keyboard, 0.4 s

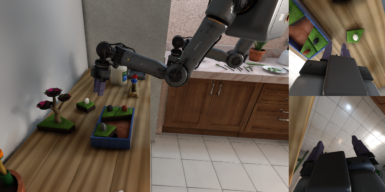R 220 431 1122, 0 100 0, 74 0 67, 94. L -203 420 782, -16 98 -14, -66 0 76, 31. Base. Camera 1397, 3 48 88, 100 -6 0

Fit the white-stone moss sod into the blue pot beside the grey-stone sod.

L> a60 f12 w47 q11
